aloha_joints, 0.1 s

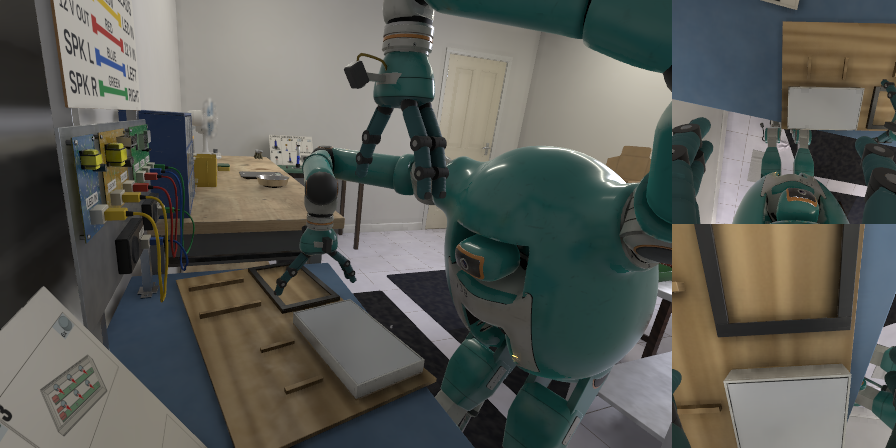R joints 81 85 -56 132 89 -86 -114, 387 -254 71, -1 0 -100, -100 -3 1, 126, tips 0 -95 132, 12 94 134, -12 93 134. L joints 145 51 -75 89 -57 106 -15, 437 44 381, 0 0 -100, 0 -100 0, 126, tips 0 75 145, 12 -74 147, -12 -74 147. Torso joints 389. Base. Camera 732 414 445, -48 -83 -28, -87 48 7
[2.531, 0.892, -1.301, 1.546, -1.000, 1.845, -0.257, 1.00, 0.000, 0.075, 0.145, 0.012, -0.074, 0.147, -0.012, -0.074, 0.147, 1.409, 1.484, -0.972, 2.303, 1.550, -1.493, -1.998, 1.00, 0.000, -0.095, 0.132, 0.012, 0.094, 0.134, -0.012, 0.093, 0.134, 0.389, 0.000, 0.000, 0.000]

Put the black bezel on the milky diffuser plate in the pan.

[2.531, 0.891, -1.301, 1.545, -1.001, 1.845, -0.257, 1.00, 0.000, 0.075, 0.145, 0.012, -0.074, 0.147, -0.012, -0.074, 0.147, 1.331, 1.630, -0.950, 2.267, 1.583, -1.412, -2.166, 1.00, 0.000, -0.095, 0.132, 0.012, 0.094, 0.133, -0.012, 0.094, 0.133, 0.389, 0.000, 0.000, 0.000]
